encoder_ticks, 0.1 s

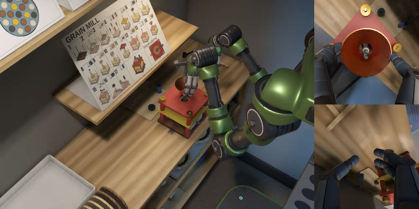R joints 6 6 120 -7 -85 -155, 534 -264 140, 8 16 -98, -87 49 0, 29, tips 0 -24 145, 12 23 146, -12 23 146. L joints -32 18 122 3 -98 159, 507 -16 235, 16 13 -98, 65 -76 0, 90, tips 0 54 146, 12 -53 147, -12 -52 147. Torso joints 639. Base. Camera -57 991 1427, 38 -53 -76, -81 -59 1
2121,2111,3416,1965,1076,281,29,0,-24,145,12,23,146,-12,23,146,1687,2254,3433,2078,932,3855,90,0,54,146,12,-53,147,-12,-52,147,639,0,0,2048

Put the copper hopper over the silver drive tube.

2121,2111,3416,1965,1076,281,29,0,-24,146,12,23,146,-12,22,147,1688,2226,3421,2079,972,3853,75,0,49,147,12,-48,147,-12,-49,147,639,0,0,2048
